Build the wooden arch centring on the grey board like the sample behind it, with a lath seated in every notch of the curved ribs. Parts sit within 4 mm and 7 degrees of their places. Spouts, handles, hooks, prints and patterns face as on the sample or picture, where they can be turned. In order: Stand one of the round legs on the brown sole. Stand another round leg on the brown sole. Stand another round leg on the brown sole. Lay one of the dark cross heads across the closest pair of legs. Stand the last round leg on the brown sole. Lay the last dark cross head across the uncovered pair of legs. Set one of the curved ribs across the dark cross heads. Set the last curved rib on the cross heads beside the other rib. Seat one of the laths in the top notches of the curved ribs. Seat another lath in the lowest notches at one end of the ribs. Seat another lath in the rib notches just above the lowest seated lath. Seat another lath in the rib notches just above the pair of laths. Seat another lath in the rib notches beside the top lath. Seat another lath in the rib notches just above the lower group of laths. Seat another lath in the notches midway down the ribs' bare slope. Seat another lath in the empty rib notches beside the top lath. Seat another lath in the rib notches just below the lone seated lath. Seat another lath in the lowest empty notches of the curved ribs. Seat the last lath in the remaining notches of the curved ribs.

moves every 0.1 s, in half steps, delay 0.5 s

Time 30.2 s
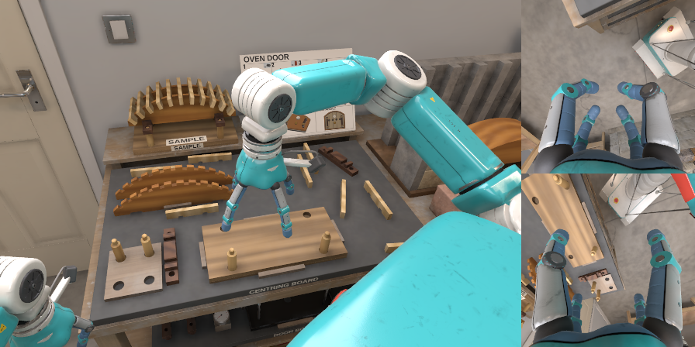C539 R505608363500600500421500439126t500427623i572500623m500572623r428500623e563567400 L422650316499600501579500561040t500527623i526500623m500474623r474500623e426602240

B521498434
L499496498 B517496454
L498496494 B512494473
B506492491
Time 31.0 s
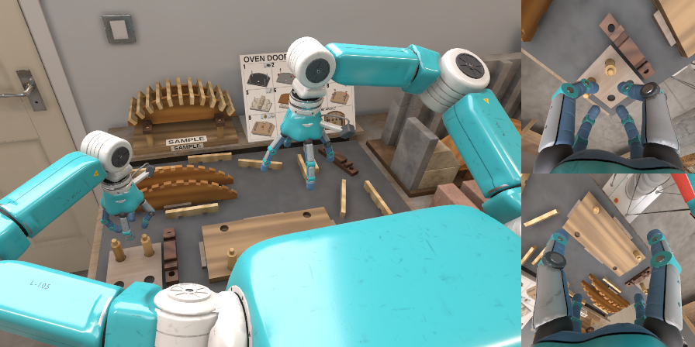C539 R524608395500600500403500476126t500427623i572500623m500572623r428500623e594567404 L430650385500600501597500525040t500527623i526500623m500474623r474500623e403602316

hold
hold
hold
hold
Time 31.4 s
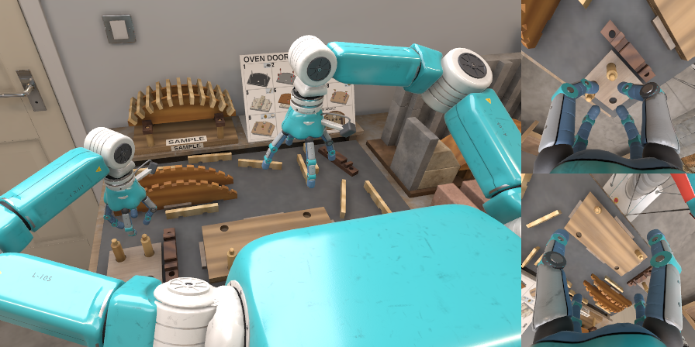C539 R525607395500600500403500477126t500427623i572500623m500572623r428500623e595567405 L430649386500600501597500524040t500527623i526500623m500474623r474500623e403602319

hold
L504502499 B500500500
L506508500
L513524502
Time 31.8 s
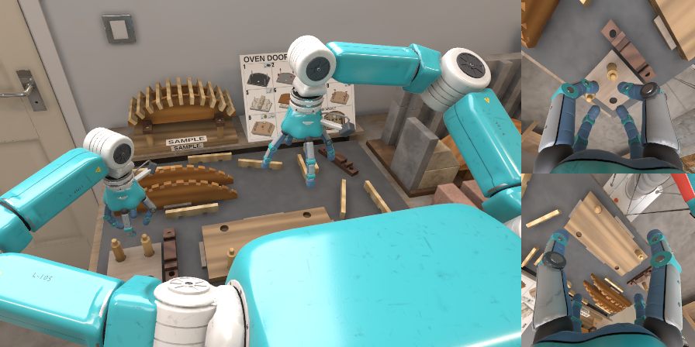C539 R524608395500600500403500476126t500427623i572500623m500572623r428500623e594567405 L430650386500600501597500524040t500527623i526500623m500474623r474500623e403602319

L516540504
L515554502
L509558502
L504548501
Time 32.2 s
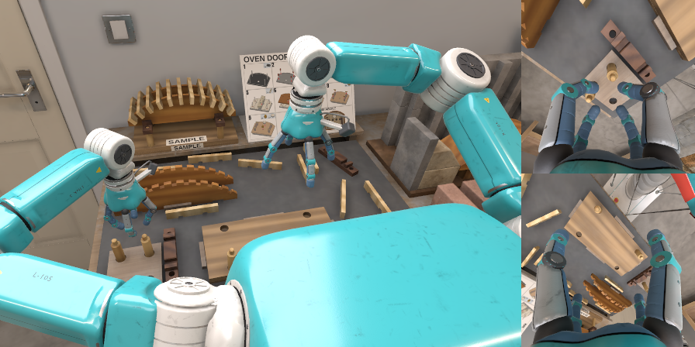C539 R524608395500600500403500476126t500427623i572500623m500572623r428500623e594567405 L431650386500600501597500524040t500527623i526500623m500474623r474500623e403602319

L502536499t500496500i497500500m500505500r505500500
L501522498i496500500
L499512498t500495500i496500500m500505500r506500500
Lt500496500i496500500m500506500r506500500
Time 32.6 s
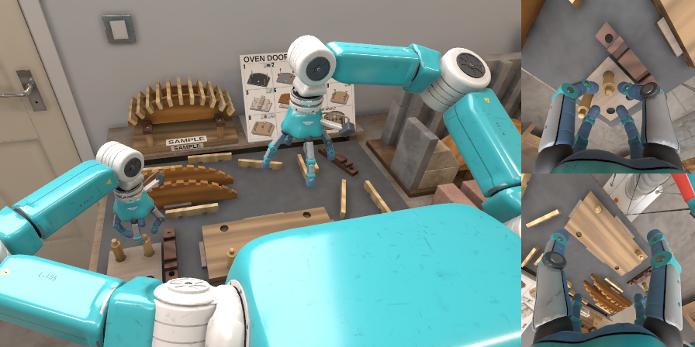C539 R524608395500600500403500476126t500427623i572500623m500572623r428500623e594567405 L433660387500600501597500524040t500527623i526500623m500474623r474500623e403606321

Lt500496500i496500500m500506500r506500500
Lt500496500i496500500m500506499r506500499
Lt500495500i496500500m500506499r506500499
Lt500496500i496500500m500505500r506500500
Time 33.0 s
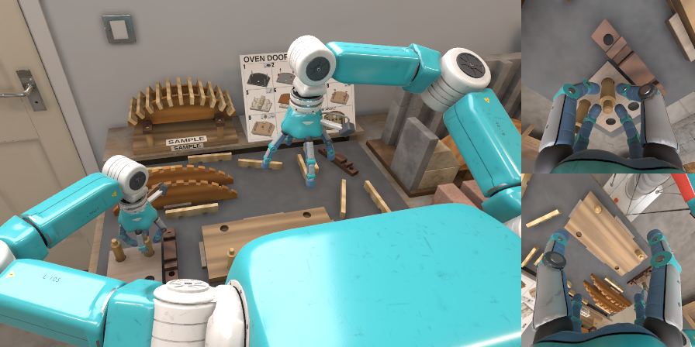C539 R524608395500600500403500476126t500427623i572500623m500572623r428500623e594567405 L433668387500600501597500524033t500523623i524500623m500477623r477500623e403610321

Lt500499500i496500500m500500501
Lt500494497i492500496m500509495r508500495
Lt500482489i475500484m500526482r525500482
Lt500472480i463500470m500537468r536500467
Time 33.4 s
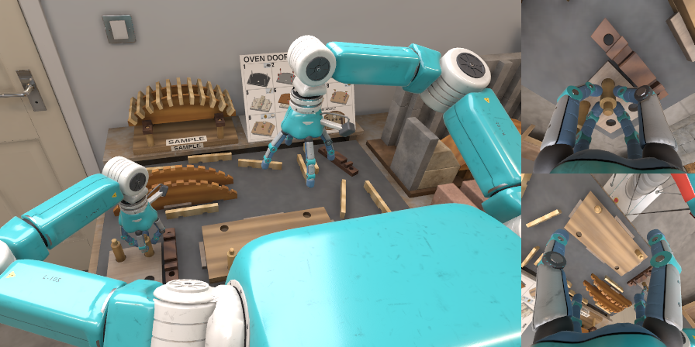C539 R524608395500600500403500476126t500427623i572500623m500572623r428500623e594567405 L433668387500600501597500524021t500518623i520500623m500484623r484500623e403611321

Lt500470478i461500466m500538465r537500465
R502496499t500508500i492500500m500492500r508500500 Lt500475484i466500475m500532475r531500475
R504494505t500512500i488500500m500488500r512500500 Lt500479487i470500480m500527481r527500481
R512496521500502500500t500511500i489500500m500489500r511500500
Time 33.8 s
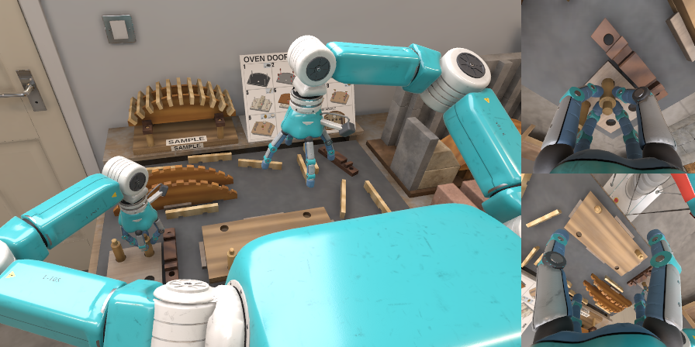C539 R524608395500600500403500476126t500427623i572500623m500572623r428500623e594567405 L433668387500600501597500524017t500516623i517500623m500486623r487500623e403611321

R525506543500506500500t500508499i490500499m500490499r510500499 L501494498i470500479r527500480
R534518561502516501500t500506500i490500500m500490500r510500500 L502490499
R538526568503528503500t500505500i489500500m500489500r511500500 L500486500
R537526564503536503500t500506500i488500500m500488500r512500500 L499480498
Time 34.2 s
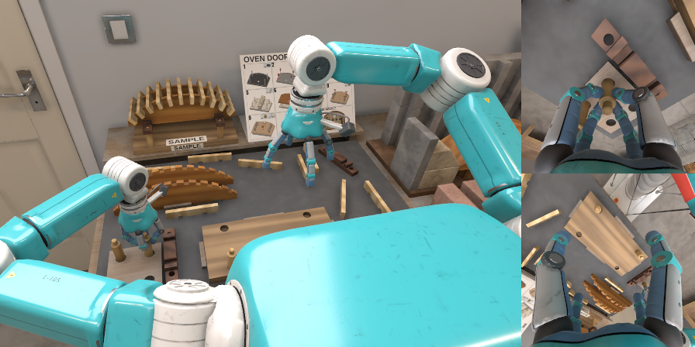C539 R524607396500600500403500476122t500432624i567500624m500567624r433500624e595567405 L433668387500600501597500524015t500516622i517500622m500488621r488500621e403611321

R533526559503538503500t500507500i489500500m500489500r511500500 L501472498
R533526557505538503500t500508500i489500500m500489500r511500500 L506458500
R532526555505538503500t500508500i495500500m500495500r505500500 L513444502
R532526555504538505500t500508500i496500500m500496500r504500500e533508505 L534442509500502500500
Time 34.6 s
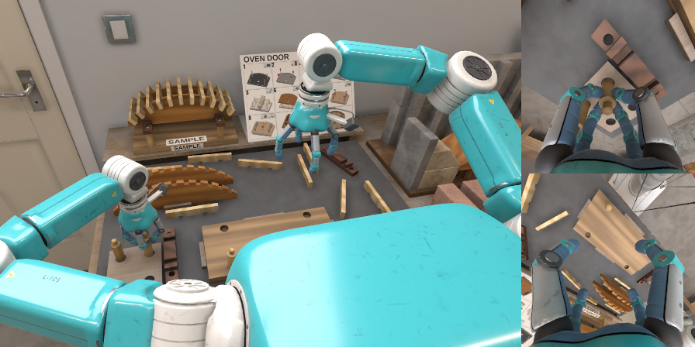C539 R530610406499600501401499485097t500444623i554500623m500554623r446500623e600569407 L434667387500600501597500524015t500516622i517500622m500488622r488500622e403610321

R530526556504538505500t500508500 L564450521500506500500
R530528554504538505500t500506499i486500497m500486497r514500497 L589464529500510500500
R530530556502538506500t500503500i499500500m500499500r501500500 L601476532500514500500
R532528555502538506500i502500500m500502500r498500500 L601484532500516500500
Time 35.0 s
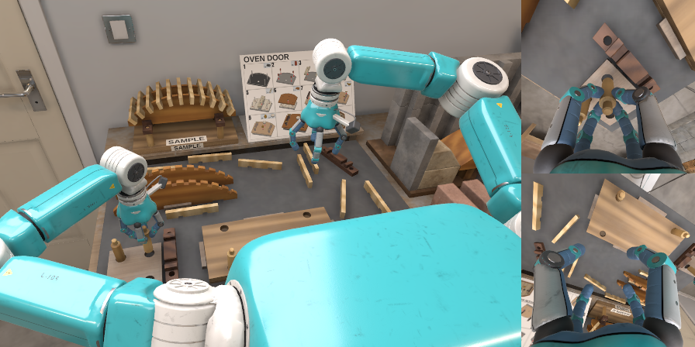C539 R537616419497600504401497513076t500452623i541500623m500541623r459500623e609573410 L434660388500600501597500524015t500516622i517500622m500488622r488500622e403608321

R532528553502536506500 L601490532500516500500
R530528554502538506500 L603494533500516500500e553508585
R530528554502538506500 L605494533502516499500e558486581
R530528554502538508500 L602496531502516499500t500478486i470501479m501527481r527501481e561484574
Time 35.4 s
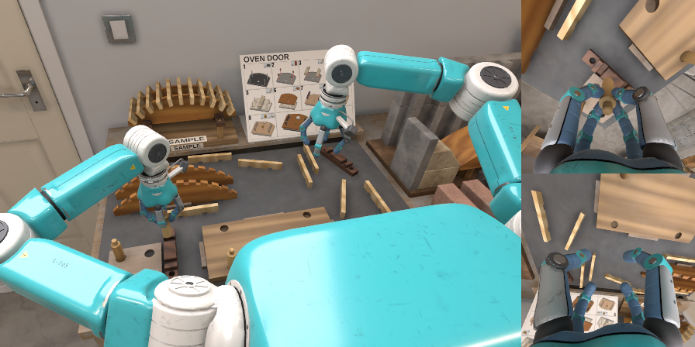C539 R544623432495600507409493541059t500461623i533500622m500533622r467500622e616576412 L449651392500600501598500519015t500516622i517500622m500488622r488500622e406608332

R532530553502538508500 L602500531500516500500e568496572
R532530553502538508500 L603502533500516500500i470501479m501527481r527501481
R530530554500536508500 L603502533502514499500i470501479m501527481r527501481
R530530554500536508500 L602504531502516499500i470501479m501527481r527501481
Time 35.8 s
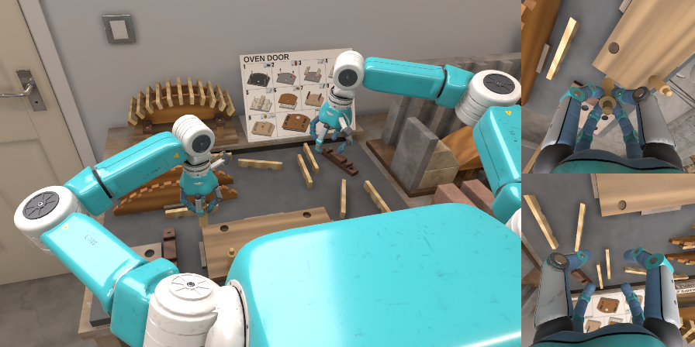C539 R551630444493599509424489565063t500461623i538500623m500538623r462500623e621580413 L471650400500600501600500507015t500516622i517500622m500488622r488500622e416611351

R530530554502538508500 L602504531500516500500i470501479m501527481r527501481
R532530553500538508500 L602506531500516500500i470501479m501527481r527501481
R530530554500538508500 L602508531502516499500i470502479m501527481r527502481
R529532552500538508500 L599510532502516499500i470502479m501527481r527502481
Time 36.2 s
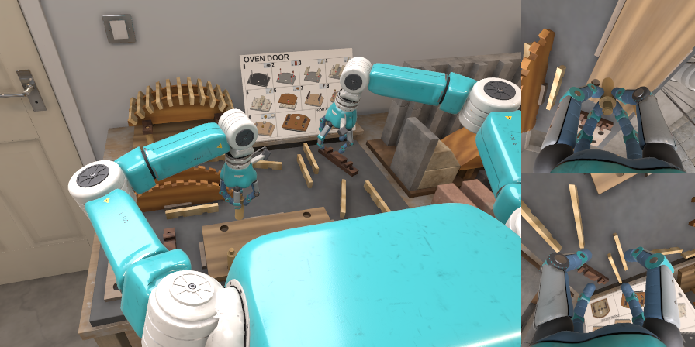C539 R558637456491599512446484583063t500461623i538500623m500538623r462500623e625584414 L494650407500600501600500495015t500516622i517500622m500488622r488500622e431609367

R529532552500536508500e495522504 L596512531501514498500i470502479m502527481r527502481
R529532552498536509500e490522503 L584514526500512500500i470502478m502527481r527502481
R527532551499536511500e487524506 L566516519500508500500i470502478m502527481r527502481
R528534548500534508500 L541516511502504499500i470502478m502527481r527502481
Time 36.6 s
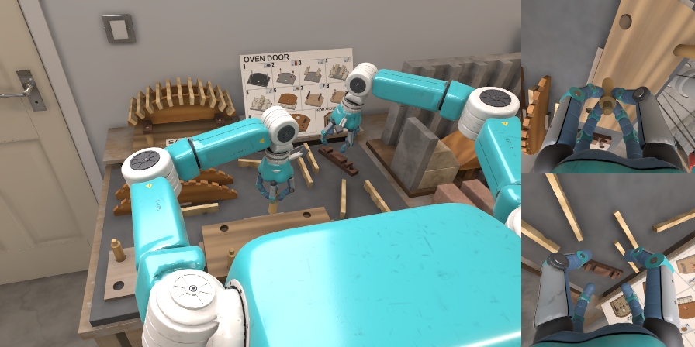C539 R564644468489598515473482595063t500461623i538500623m500538623r462500623e626590415 L516652414500600501599500483015t500516622i517500622m500488622r488500622e451609378

R526534547500526506500 L518512505i470502479m502527481r527502481
R518528534501516504500 L502506501i470502479m502527481r527502481
R509520516501508502500 Li470502478m502527481r527502481
R504508505 Li470502478m502527481r527502481
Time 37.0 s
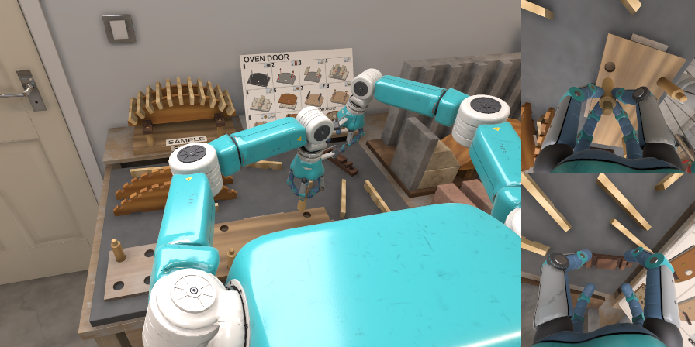C539 R571652480487597518501482598063t500461623i538500623m500538623r462500623e625595416 L535656421500600500596500473015t500516622i517500622m500488622r488500622e472609383

Li470502478m502527481r527502481
Li470502478m502527481r527502481
Li470502478m502527481r527502481
Li470502478m502527481r527502481
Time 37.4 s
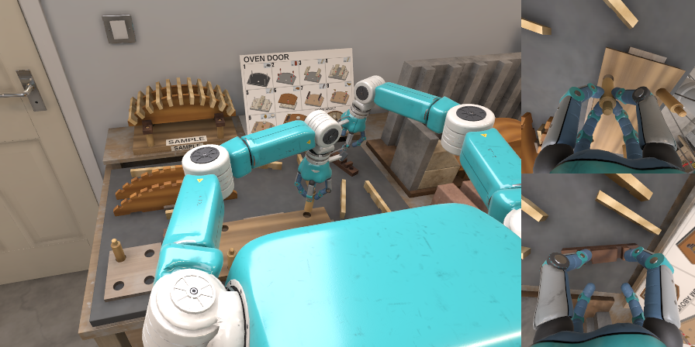C539 R576659489486597520518483597063t500461623i538500623m500538623r462500623e621601416 L539659422500600501596500472015t500516622i517500622m500488622r488500622e478610384

Li470502478m502527481r527502481
Li470502478m502527481r527502481
Li469502478m502527481r527502481
Li469502478m502527481r527502481
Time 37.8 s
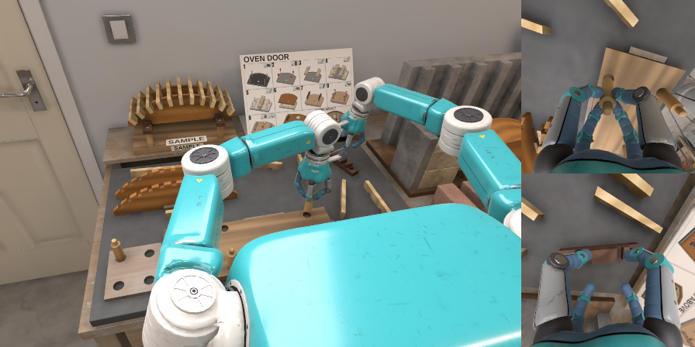C539 R576660489486597520519483597063t500461623i538500623m500538623r462500623e620602417 L539658422500600501596500473015t500516622i517500622m500488622r488500622e478610384

Li469502478m502527481r527502481
L501498498i469502478m502527481r527503481
R501494496 Li469502478m502527481r526503481
Li469502478m502527482r526503482
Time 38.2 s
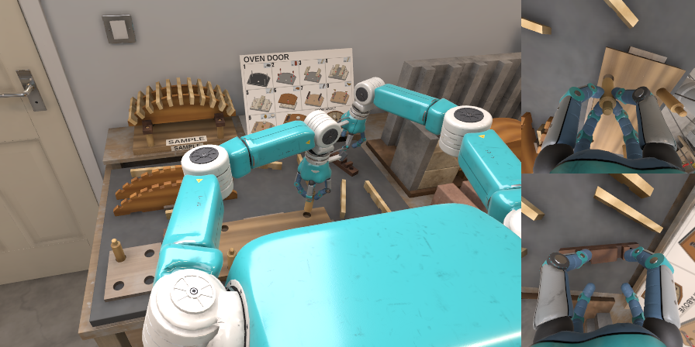C539 R576660489486597520519483597063t500461623i538500623m500538623r462500623e620602417 L539658422500600501596500473015t500516622i517500622m500488622r488500622e478610384

Li469502478m502527482r526503482
Li469503477m502527481r526503481
Lt501478485i469503477m502527481r526503481
Li469503477m502527481r526503481
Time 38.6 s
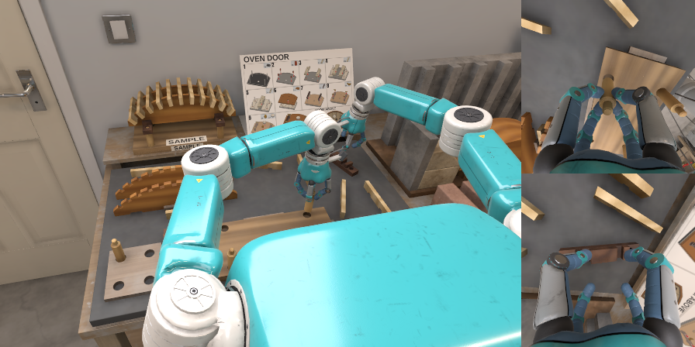C539 R576660489486597520519483597063t500461623i538500623m500538623r462500623e620602417 L539659422500600501596500473015t500516622i517500622m500488622r488500622e478610384

R500506500 L499500496499500498500i469503477m502527481r526503481
R501518502 L496506495501500496500i469503478m502527482r526503482
R500540506502500499500 L495514495502500493500i469503478m502527482r526503482
R496556509 L496520495502500493500i469503477m502527481r526503481
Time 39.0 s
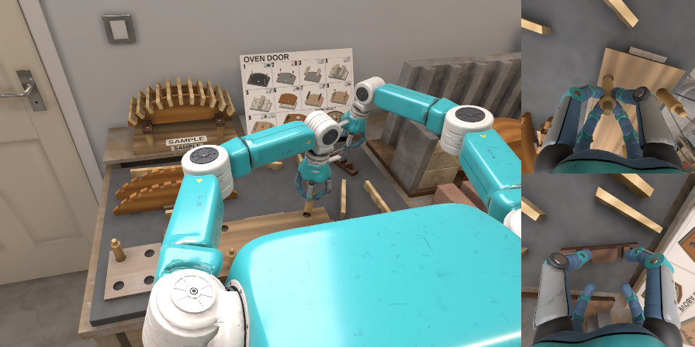C539 R576660489486597520519483597063t500461623i538500623m500538623r462500623e620602417 L539659422500600501596500473015t500516622i517500622m500487622r488500622e478610384

R496562507501498498500 L499522496i469503477m503527481r526503481
R497552503t500505500i496500500m500496500r504500500 L498518499i469503477m503527481r526503482
R500536500502500499500i495500500m500495500r505500500 L499518498t501478486i469503477m503527481r526503482
R502520499t500505500 L501520498t501476484i467503475m502529479r528503480
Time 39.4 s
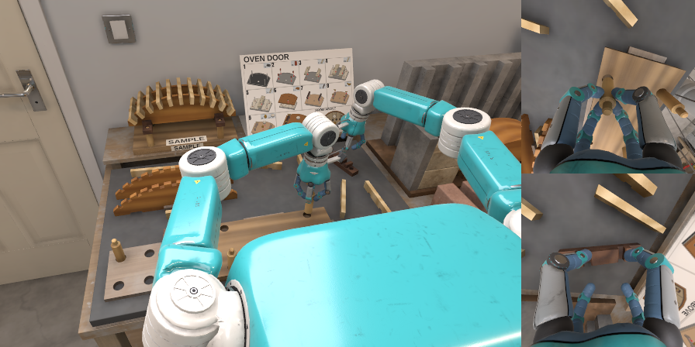C539 R576663490486597520519483597063t500461623i538500623m500538623r462500623e620603417 L539660422502600502596498473015t500515622i517500622m500487622r488500622e476611384

Rt500506500i495500500m500495500r505500500 L501524498t501474481i464502471m502532475r531503475
Rt500506500i495500500m500495500r505500500 L499528498t501472478i462502466m502534471r534502471
Rt500506500i495500500m500495500r505500500 L499528498t501470477i461502464m502535469r535502469
Rt500506500i495500500m500495500r505500500 L499524498t501471478i461502465m502535470r535502470
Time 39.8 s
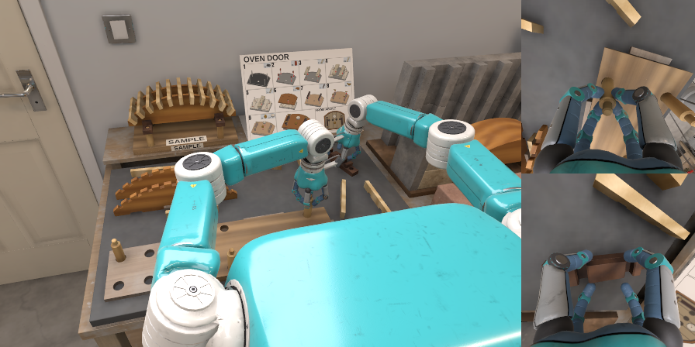C539 R575676491487597521518482597059t500464623i536500623m500536623r464500623e615611417 L538664422505600503596496473015t500515622i517500622m500487622r488500622e474614383

R500498500t500501500i495500500m500500501r499500500 Lt500472479i462500468m500537467r536500466
Rt500507498i492500498m500492498r508500498
Rt500520491i475500489m500473488r527500488 L499514498
R500498500t500530483i463500476m500460474r540500475 L499506498t500477486i469500478m500530477r530500477
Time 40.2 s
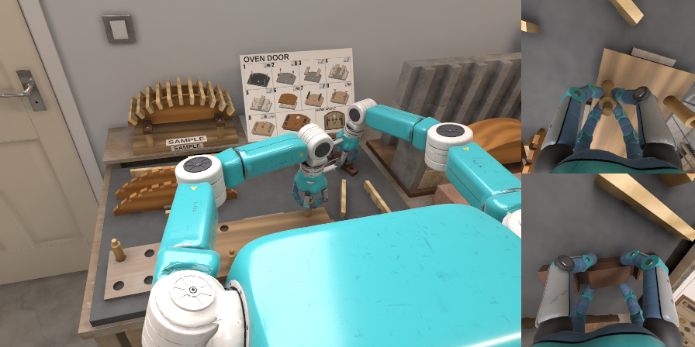C539 R575678491487597521518481597047t500471623i531500623m500531623r469500623e614613416 L538667422505600503596496472014t500515622i516500622m500488621r488500621e474615383

Rt500532480i460500471m500458470r543500470 L499502498t500492496i488500494m500512494r512500494
L499498498t500501500i500500501m500499500r499500500
Rt500530481 L499498498t500502500i501500500m500498500r498500500
Lt500502500i502500500m500498500r498500500
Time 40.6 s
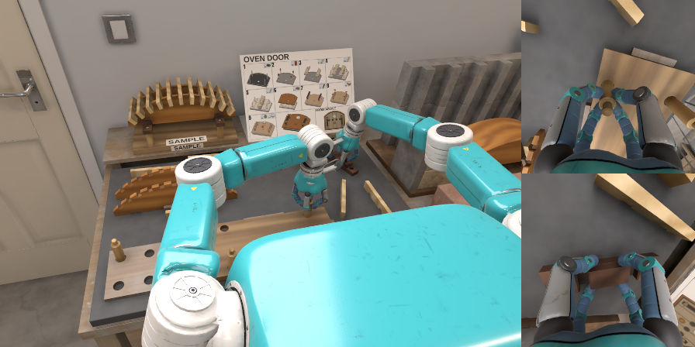C539 R575678491487597521518481596042t500473624i527500623m500529623r471500623e614613416 L538667422505600503596496472014t500515622i517500621m500488621r489500621e474616383

Lt500503499i503500499m500497499r497500499
hold
Lm500498500r498500500
L501496498t500501500m500495501r495500501
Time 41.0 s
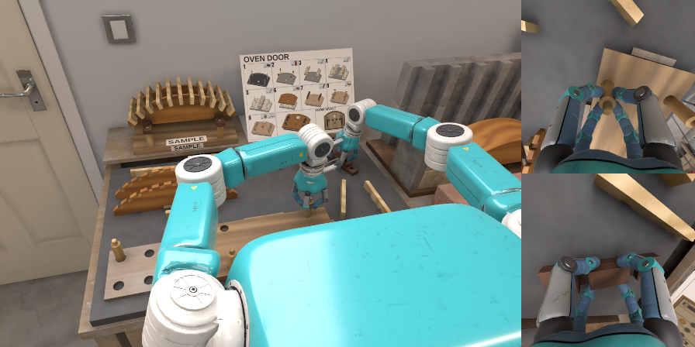C539 R575678491487597521518481597038t500476622i526500622m500527622r473500622e614613416 L538667422505600503596496472018t500517622i518500623m500486622r487500622e474615383

Lt500501501i501500501m500495502r494500502
Lt500502501i501500501m500495501
Lt500502501i501500501m500497501r496500501
Lm500498501
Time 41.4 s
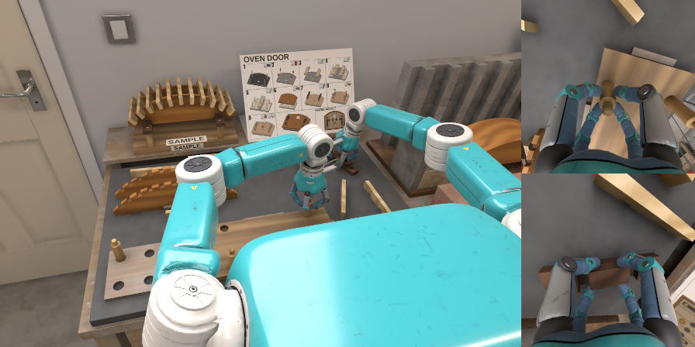C539 R575678491487597521518481597038t500476622i526500622m500527622r473500622e614613416 L538667422505600502596496472024t500520622i521500622m500484621r484500621e474615383

L499496498
R499490498 L499492498
R499480498 L499482498
R502460499 L501462498
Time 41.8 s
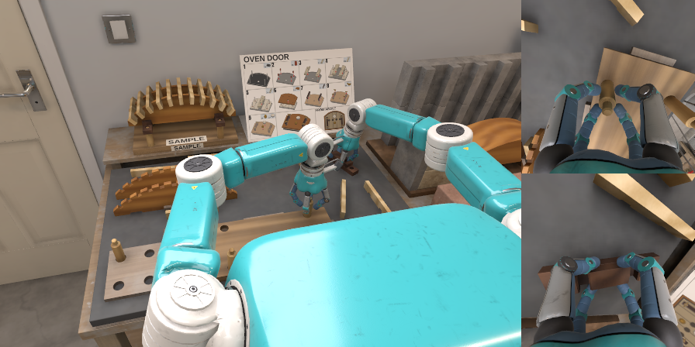C539 R575678491487597521518481597038t500476622i526500622m500527622r473500622e614613416 L538667422505600502596496472030t500522622i522500623m500479622r479500623e474615383

R501440496 L499444496
R494428479500502500500e528448503 L483436492
R484424459 L463438486500498500500
R477434434500506500500 L435450477500494500500
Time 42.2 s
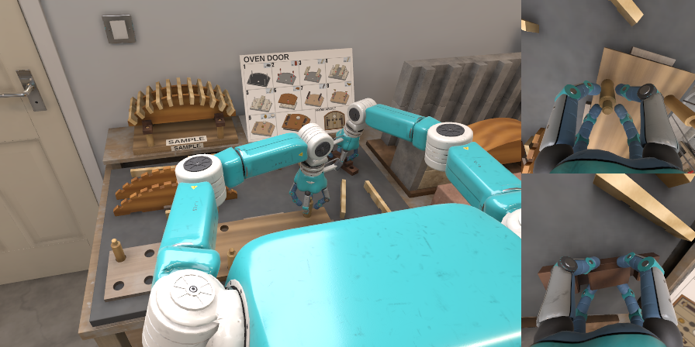C539 R575677491487597521518481597038t500476622i526500622m500527622r473500622e614613416 L538666422505600502596496472033t500523623i523500623m500477623r477500623e474615383

R472448415498512501500 L415464470500488500500t500504500i504500500m500496500r496500500e416498482
R466460404498514501500 L401474468498482501500
R463466398498512501500 L399480466498480501500
R462472396498512501500 L398486464499480502500
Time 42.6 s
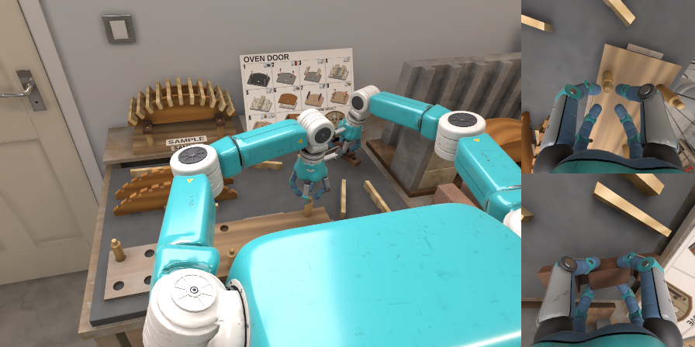C539 R574665489487597521519481596038t500476622i526500622m500527622r473500622e618605417 L536655421505600503596496473033t500523623i523500623m500477623r477500623e472610383

R463474398498514501500 L398490464499480502500
R462478396499514502500t500529482i460501471m499459470r542501470e500468494 L397490467498478501500
R462480396501514502500i460501471m499459470r542501470 L397492467498478501500
R464484396500514500500i460501471m499459470r542501470 L398494464499480502500
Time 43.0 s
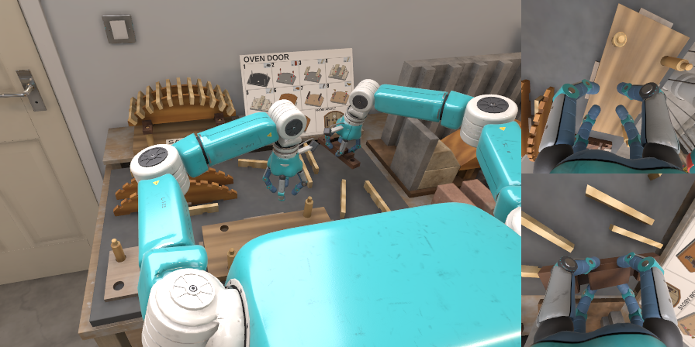C539 R567654471489597522527481595038t500476622i526500622m500527622r473500622e629594415 L517648415505600503598496483039t500526623i526500623m500474623r474500623e455608380

R464486396498514501500i460501471m499459470r542501470 L400496464499480502500
R462488396498514501500i460501471m499459470r542501470 L399498466498480501500
R462490396498514501500i460501471m499459470r542501470 L397498467498480501500
R463492398498514501500i460501471m499459470r542501470e452476499 L397500467500478500500
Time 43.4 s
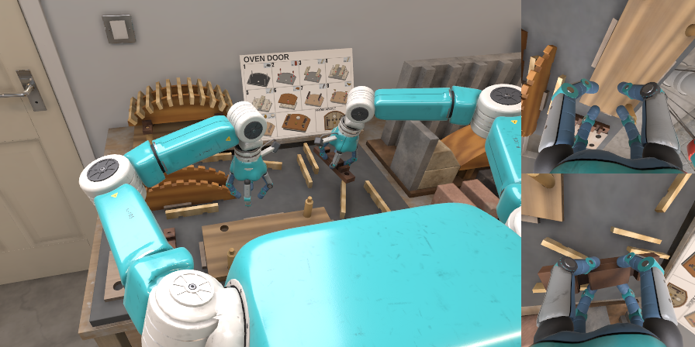C539 R559650449490597523536482592038t500476622i525500622m500527622r473500622e631587413 L495646408504600503600496498040t500527623i527500623m500473623r473500623e435607370

R468496403500512500500i460501471m498459470r542501470 L399500466501478502500
R473502420500510500500i460501471m498459470r542501470 L398502464499480502500
R479508441i460501471m498459470r542501470 L398502464498480501500
R489510468i460501471m498459470r542501470 L397504467498478501500
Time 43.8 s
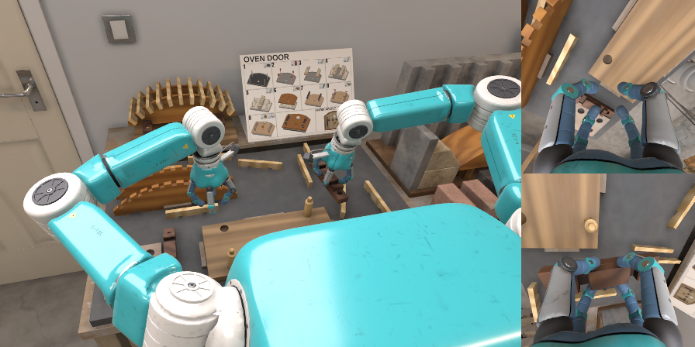C539 R551648427492597524545482587038t500476622i525500622m500527622r473500622e627583413 L472646400502600502599497513040t500527623i527500623m500473623r473500623e419607355

R497508488i460501471m498459470r542501470 L397506467501478502500
R501504498i460501471m498459470r542501470 L401508466501480502500
Ri460501471m498459470r542501470 L406508469499482502500
Ri460501471m498459470r542501470 L420510473499486502500
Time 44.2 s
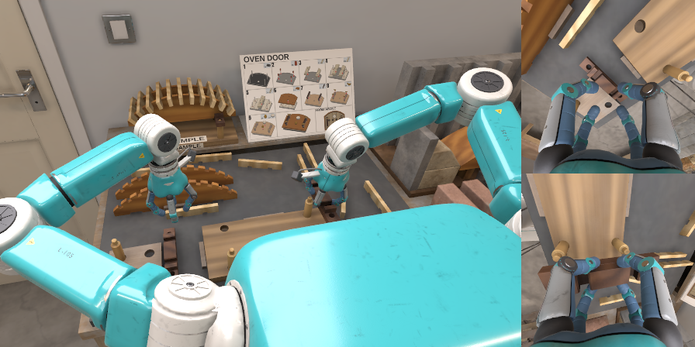C539 R544648409494597524552482583038t500476622i525500622m500527622r473500622e616579413 L450647393501600502596498529040t500527623i527500623m500473623r473500623e408604337

R500498500i460501471m498459470r542501470 L438512478500492500500
Ri460501471m498459470r542501470 L465510487500496500500
Ri460501471m498459470r542501470 L486508496
Ri460501471m498459470r542501470
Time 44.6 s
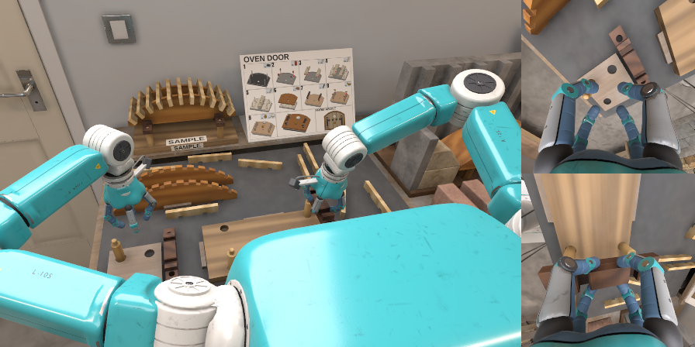C539 R543650406494597524552483583038t500476622i525500622m500527622r473500622e613580413 L428649386500600502590499543040t500527623i527500623m500473623r473500623e403600319

Ri460501471m498459470r542501470 L502500499
Ri460501471m498459470r542501470
Ri460501471m498459470r542501470
Ri460502471m498459470r542501470
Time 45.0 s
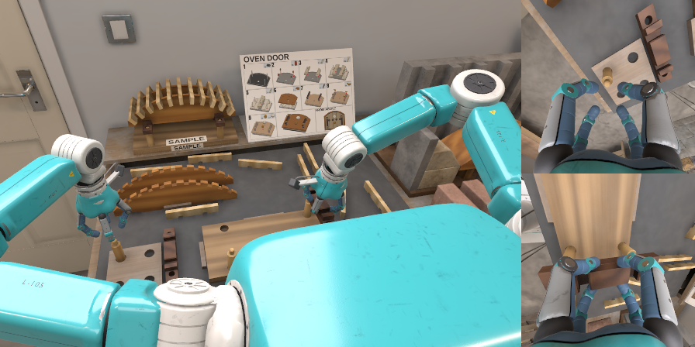C539 R543650406494597524552483583038t500476622i525500622m500527622r473500622e613580413 L417651382500600501587499548040t500527623i527500623m500473623r473500623e402597311

Ri460502471m498459470r542502470
Ri460502471m498459470r542502470
Ri460502471m498459470r542502470
R502498499500502500500i460502471m498459470r542502470 L499498498
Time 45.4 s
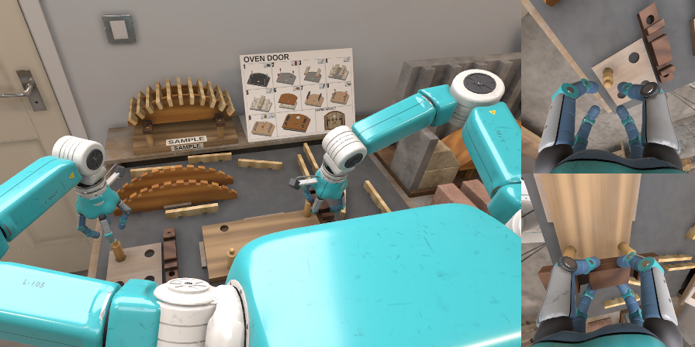C539 R543650406494597524552483583038t500476622i525500622m500527622r473500622e613580413 L417652383500600501587500549040t500527623i527500623m500473623r473500623e402598311

R502504499t500529483i460502471m498458470r542502470 L500506500
R502510499i460502471m498458470r542502470 L500516500
R502518499502502499500i460502472m498458470r542502470 L500534500
R501522498i460502472m498458470r542502470 L501550502
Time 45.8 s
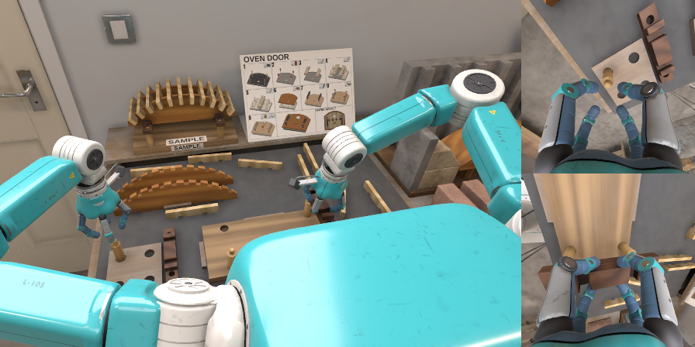C539 R543650406494597524552483583038t500476622i525500622m500527622r473500622e613580413 L417652383500600501587500548040t500527623i527500623m500473623r473500623e402598311

R501522498i461502472m498458470r542502470 L500556500
R501518498i461502472m498458470r542502470 L500550500t500497500i496500500m500505500r504500500
R501516498i461502472m498458470r542502470 L501534498t500496500r505500500
R501518498i461502471m498458469r541502470 L501518498i495500500m500506499
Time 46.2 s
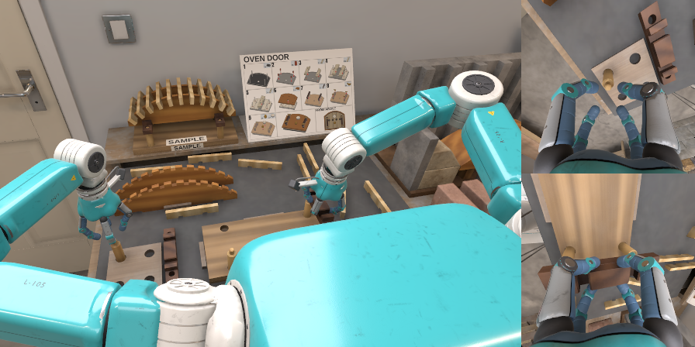C539 R543652407494597524553482583038t500476622i525500622m500527622r473500622e613581413 L416655383499600501587500548040t500527623i527500623m500473623r473500623e402599311

R502516499i461502471m498458469r542502470 L500506500t500496500i495500500m500506499r505500500
R502510499t500523488i468502481m498466479r534502480 L500500500t500496500i495500500m500505500r505500500
R502504499t500508497i488501495m499487495r513501495 Lt500496500i495500500m500504500r505500500
R502500499t500499500i501500500m500501500r499500500 Lt500496500i495500500m500504500r505500500
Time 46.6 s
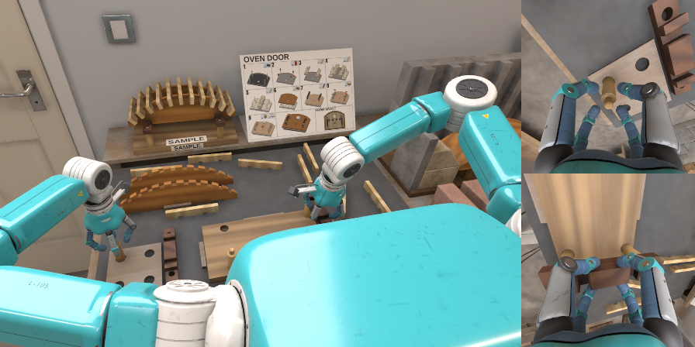C539 R543657407495597525554482582038t500476622i526500622m500527622r473500622e612584414 L416666383500600501587500548037t500525623i525500623m500475623r475500623e402603312

Rt500498500i502500500m500502500r498500500 Lt500496500i495500500m500505500r505500500
Rt500497500i503500500m500503500r497500500 Lt500496500i495500500m500505500r505500500
Rt500497500i503500500m500503500r497500500 Lt500499501i499500500m500501500r501500500
R499498498t500493500i507500500m500506500r494500500 Lt500489494i482500490m500517490r518500490
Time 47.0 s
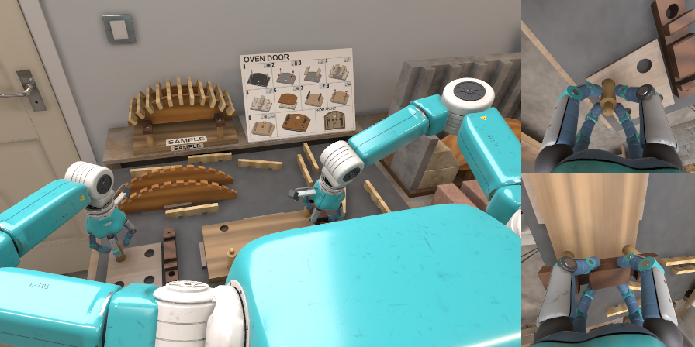C539 R543659407494597525554482582038t500475622i526500622m500527622r473500622e611585415 L416668383500600501587500548026t500520623i520500623m500481623r480500623e402604313

Rt500492500i507500500 Lt500478485i467500475m500532476r533500475
Rt500495500i505500500m500503500r497500500 Lt500471477i460500463m500539464r540500463
R500494500t500499500i501500500 Lt500472479m500538465
R500490500 L499494498t500473480i462500465r538500465
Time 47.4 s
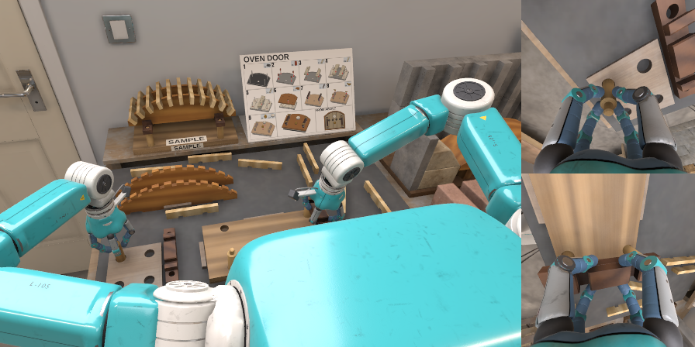C539 R543659407495597525554482582046t500471623i529500622m500530623r469500623e612585415 L416668383500600501587500548019t500517623i516500624m500484624r484500624e402604313

R501480498 L499492498
R501456498 L502488499
R502436499500498500500 L502484499
R502428506501490498500e513454486 L501472498
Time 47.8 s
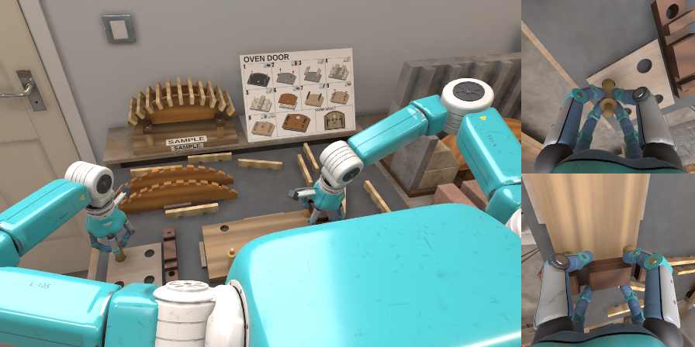C539 R543659407495597525554482582058t500464623i536500622m500535623r465500623e611586415 L416668383500600501587500548015t500515622i514500622m500486622r486500622e402604313

R501430510501482496500t500504500i497500500m500497500r503500500 L502460499
R499444517502472493500t500510500i490500500m500490500r510500500 L513444502501502502500
R500464523502466491500t500508498i489500497m500488497r512500497 L530434510500504500500
R501476525502464491500t500502500i499500500m500499500r501500500 L558444521500512500500
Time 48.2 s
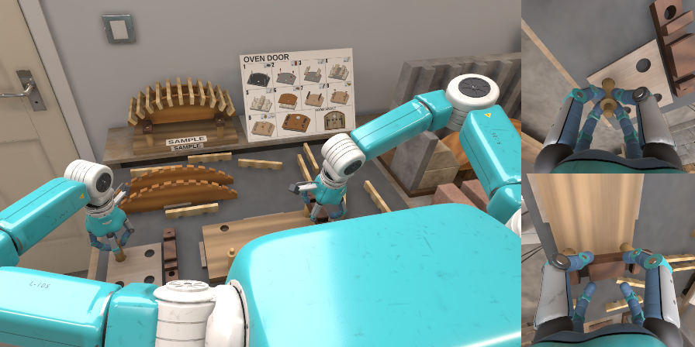C539 R543652407495597525554482582057t500465623i535500622m500535623r465500623e612583414 L417667383500600501587500548015t500515622i514500622m500486622r486500622e402604312

R501482527504462491500t500502501i498500501m500498501r503500501e504500499 L586460532500520500500e508506558
R499486527503462489500t500511496i486500495m500485495r515500495e504502501 L600476536500524500500
R500490529503462489500t500502501i499500501m500499501r501500501e504502501 L604486537500526500500
R500494529502464491500t500505499i493500498m500492498r507500498 L605496539500526500500
